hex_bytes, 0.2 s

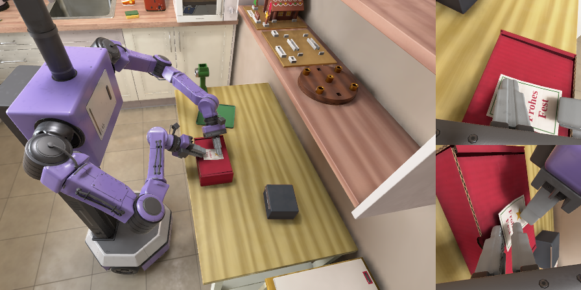R -24 854 670, 80 58 15, 57 -82 10, 14. L 52 860 682, 25 70 -67, -94 0 -35, 0. Base. Camera 954, 4 77 64, 100 -6 0

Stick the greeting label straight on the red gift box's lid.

6CF85D6AC8008008008CA8278A87AC800800800FFF800800800
